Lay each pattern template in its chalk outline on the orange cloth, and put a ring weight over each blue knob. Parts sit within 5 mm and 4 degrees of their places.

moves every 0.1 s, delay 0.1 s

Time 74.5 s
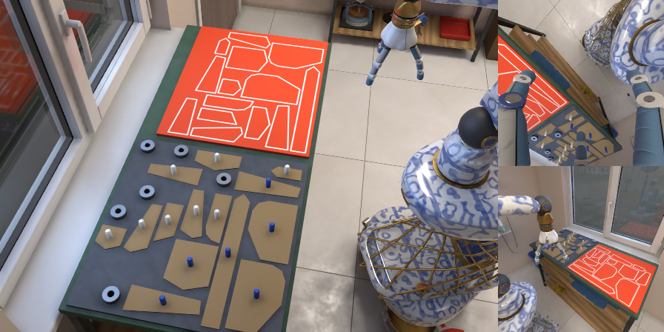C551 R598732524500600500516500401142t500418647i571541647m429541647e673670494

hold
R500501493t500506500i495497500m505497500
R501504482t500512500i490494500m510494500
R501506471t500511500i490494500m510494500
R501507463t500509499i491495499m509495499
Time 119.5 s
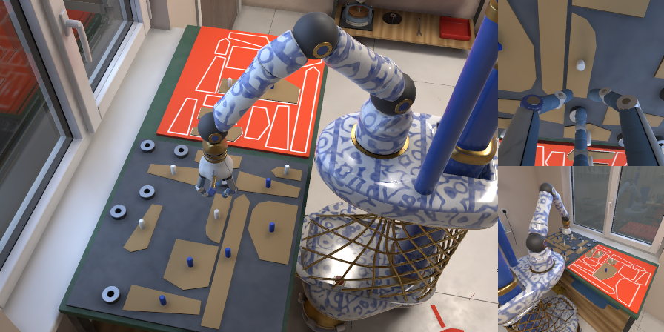C551 R479786455500600500419500559029t500477646i520511646m480511646e535667468

R499500474500506500500
R499500488500503500500
hold
R500500500
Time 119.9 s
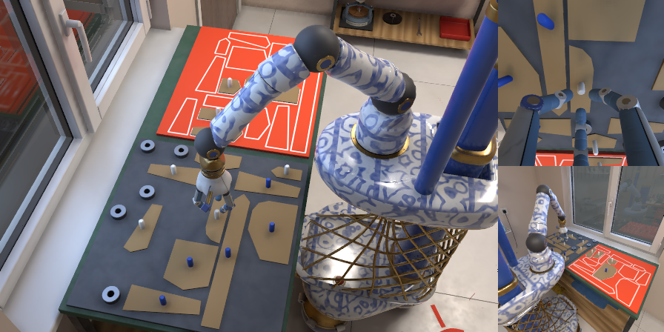C551 R478786448500600500423500564029t500477646i520511646m480511646e535669464

hold
R500501500t500502500i498499500m502499500
R500509500t500504500i496498500m504498500
R501518500m504498500
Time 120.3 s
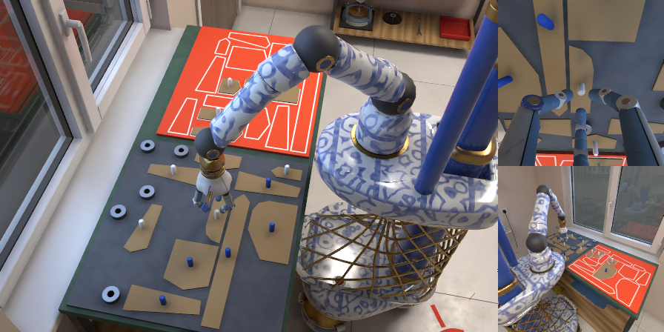C551 R478787448500600500423500564028t500478646i519511646m481511646e535669464

R501520500t500504500i496498500m504498500
R500516500t500504500i496498500m504498500
R500511500t500504500m504498500
R500507500t500504500i496498500m504498500
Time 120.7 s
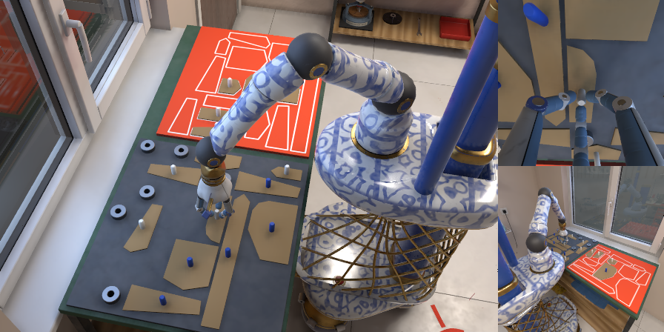C551 R479795448500600500423500564016t500484646i514508646m486508647e532674462

Rt500504500i496498500m504498500
Rt500504500i496498500m505497500
Rt500503498i496497497m505497497
Rt500508495i488493492m512493492
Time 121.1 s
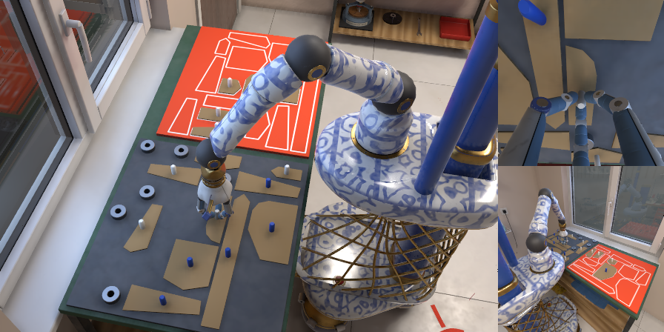C551 R479795448500600500423500564012t500486647i512507647m488507648e531674462

R500499500t500514491i482489487m519489486
R500489500t500515492i481490488m519489487
R500479501
R500472505500498500500t500514493
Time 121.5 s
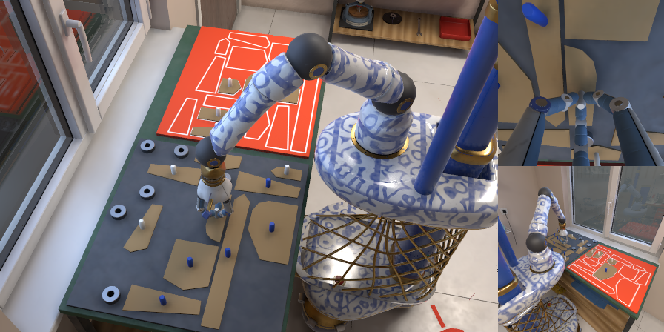C551 R479791448500600500423500564009t500487645i511506646m489506646e533671463

R500472512500495500500
R501478525500490500500
R502487540500485500500
R502495553500479500500
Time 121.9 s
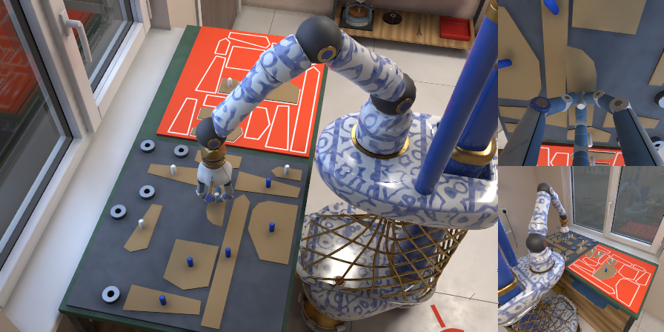C551 R479783455500600500417500555009t500487645i511506646m489506646e536666468

R503498563500475499500
R503499567500474499500
R503500567500473500500
R503500567500473500500
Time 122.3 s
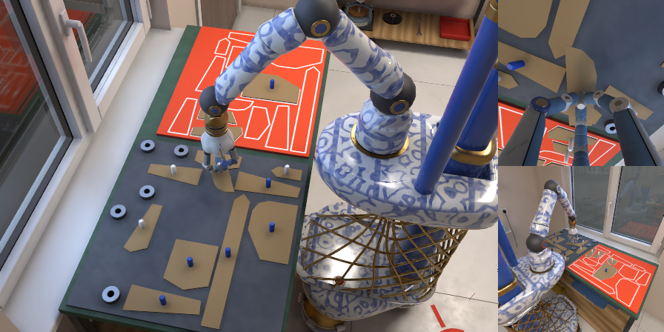C551 R480782485500600500402500517009t500487645i511506646m489506646e537662488

R503500567500473500500
R503500568500473500500
R503500567500473500500
R503500568500473500500
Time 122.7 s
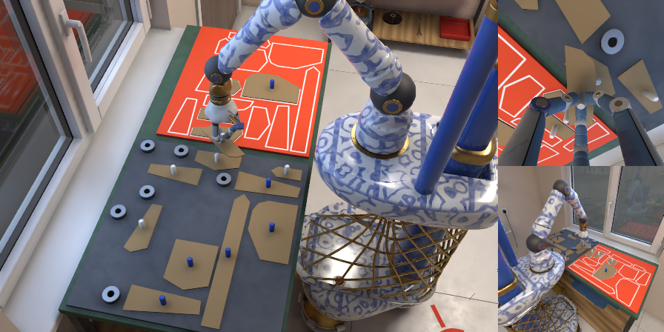C551 R482782514500600500402500478009t500487645i511506646m489506646e538662506

R503500567500473500500
R503499567500473501500
R502500566500473501500
R502500561501475501500
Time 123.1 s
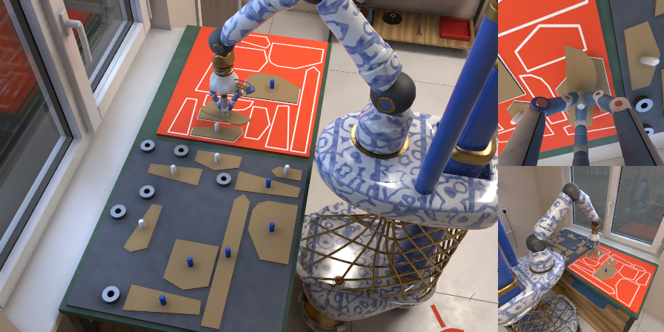C551 R483782543500600499418500442009t500487645i511506646m489506646e540667523

R502500554501478500500
R502499540501484500500
R501500526500490501500
R500500512500494501500
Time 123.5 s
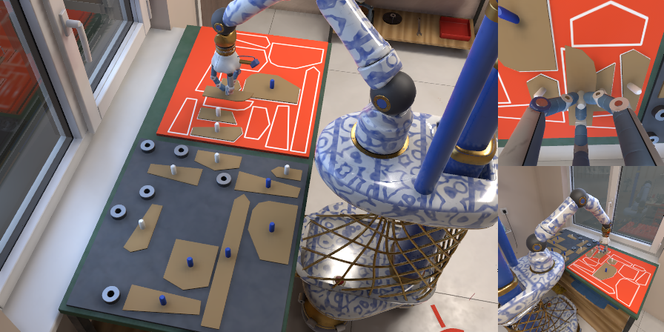C551 R484782560500600500435500424009t500487645i511506646m489506646e542672533

R500500504501498500500i483489488
hold
hold
R500510500501501501500
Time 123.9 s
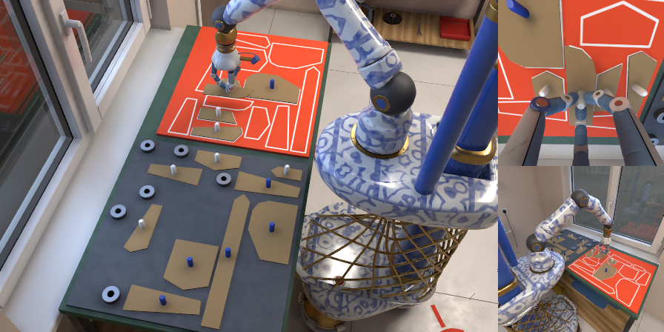C551 R484782562500600500436500423009t500487646i511506645m489506646e542672534

R500521501501502501500
R500525500
R500523500500501500500
R500517500
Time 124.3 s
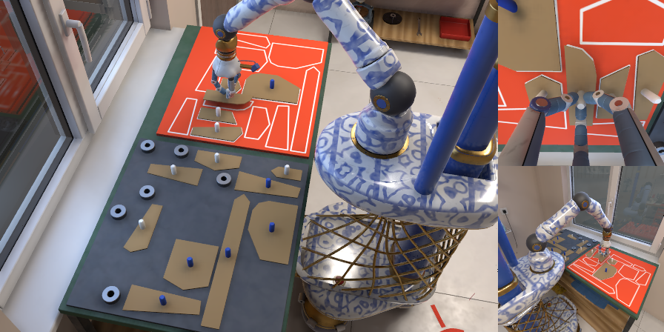C551 R483790562499600501435500424009t500487646i511506645m489506646e540675535

R500511500
R500505500
hold
hold
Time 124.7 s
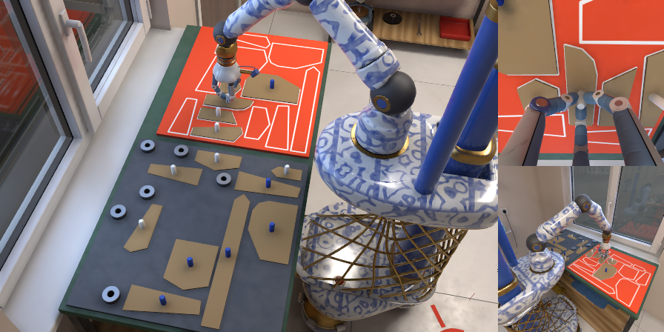C551 R483794562499600501435500424009t500487646i511506645m489506646e538678536

R501501500t500511494i487492492m513492491
Rt500504499i495497498m505497498
R500501500t500499500i501500500m499500500
Ri501500500m499500500
Rt500498499i501501499m499501499
R500499500t500498500i501501500m498501500
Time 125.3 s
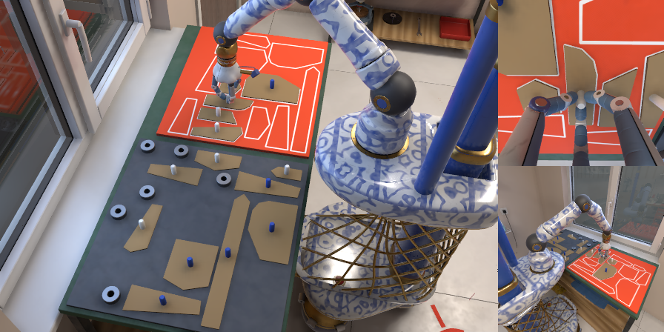C551 R483795562499600501435500424013t500485646i513507646m488507646e538678536

R500492500t500494500i505503500m494504500
R500485500t500493501i506504501m493504501
R500482496500501500500
R498482489500503500500
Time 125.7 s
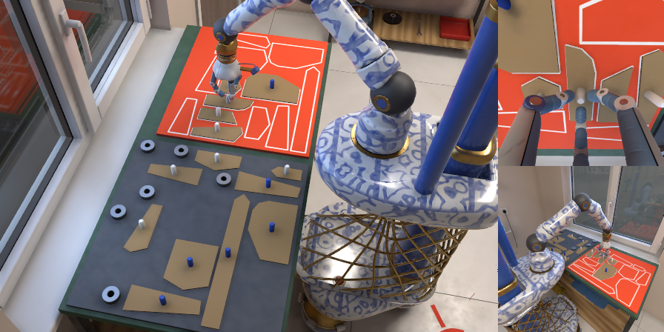C551 R483790561499600501434500425027t500478646i518511646m482511647e540675535

R496486475500506500500
R495492462500510500500t500499500
R493497449500514499500
R491499440500516499500
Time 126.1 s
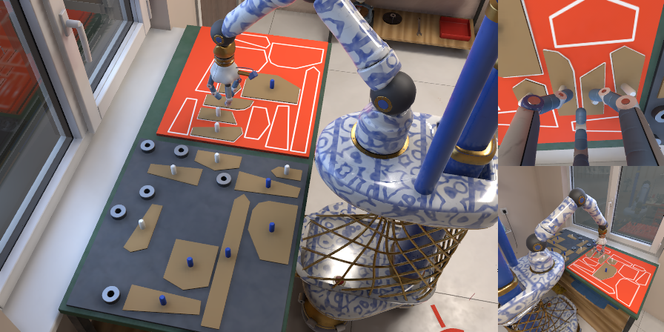C551 R481786546499600501424500434029t500477647i519511647m481511647e538670525

R491499436500516500500
R491499435499516500500
R492499435499517500500
R491500434499517499500
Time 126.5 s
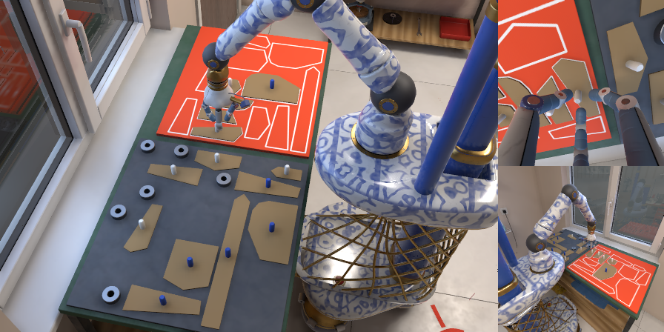C551 R477786519500600501411500455029t500477646i519511647m481511647e534667509

R491500436500517499500
R491500436500517500500
R491500436500517500500
R491500436499516500500
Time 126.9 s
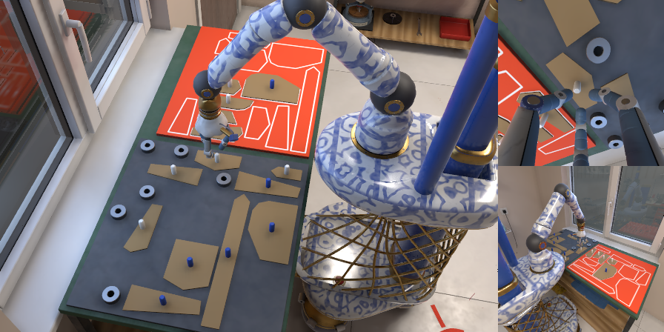C551 R473786491500600501402500478029t500477646i519511647m481511647e531667493

R491500436499517500500
R491500435500517500500
R491500435500517500500
R491500435500516501500
